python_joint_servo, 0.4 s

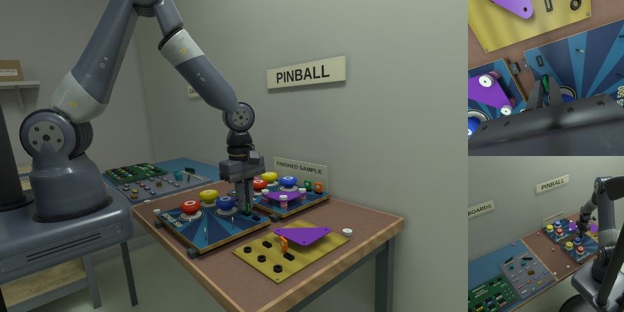R joints 27 43 101 0 36 64, 420 -180 42, 0 0 -100, -100 1 0, 14. Torso joints 495. Base. Camera 12 -725 312, 56 80 -21, 80 -59 -9
arm.servo_j([0.463, 0.745, 1.758, -0.003, 0.635, 1.123])
arm.gripper.move(0.014)
torso.move(0.495)
base.move(0.000, 0.000, 0.000)

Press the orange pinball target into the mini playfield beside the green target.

arm.servo_j([0.470, 0.713, 1.755, -0.003, 0.670, 1.120])
